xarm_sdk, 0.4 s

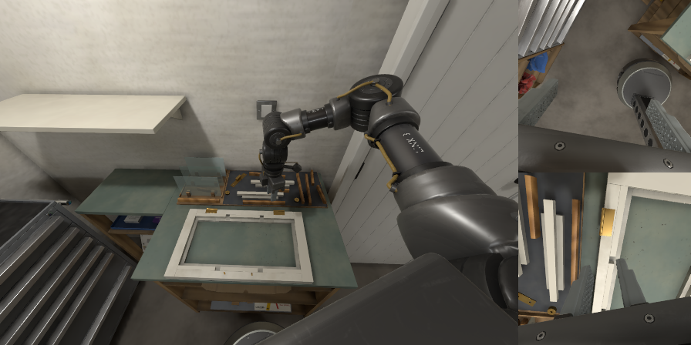R 520 -232 149, -1 0 -100, -100 4 1, 30. L 374 510 358, 0 0 -100, 0 -100 0, 110. Base. Head -21 43. Camera 128 -29 676, 68 -26 -68, -36 -93 0
right.set_servo_cartesian([519.8, -232.1, 148.8, 179.4, -0.1, -92.4])
right.set_gripper_position(229)
left.set_servo_cartesian([373.7, 510.3, 358.2, 180.0, 0.0, 0.0])
left.set_gripper_position(850)
base.move(0.0, 0.0, 0.0)
head.move(-20.9, 43.0)

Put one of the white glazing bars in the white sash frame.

right.set_servo_cartesian([617.1, -190.7, 129.0, 179.9, 0.2, -106.7])
left.set_servo_cartesian([373.5, 510.3, 358.2, 179.9, 0.0, 0.0])
base.move(0.2, 0.0, 0.0)
